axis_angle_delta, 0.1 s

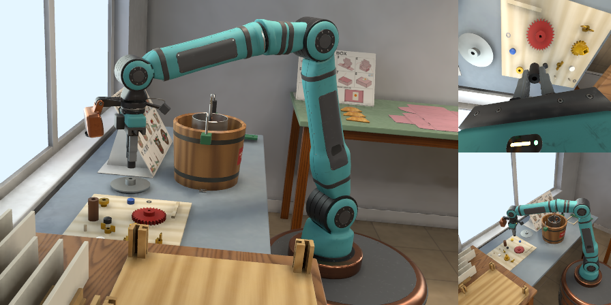R 632 419 186, 1 0 -100, -55 84 0, 20. Base. Camera 168 1664 645, 15 -94 -31, -98 -18 8

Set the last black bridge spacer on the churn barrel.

position: -3.3 -5.6 3.8; rotation: -0.12 0.11 -0.99 3.5; gripper: 0.0
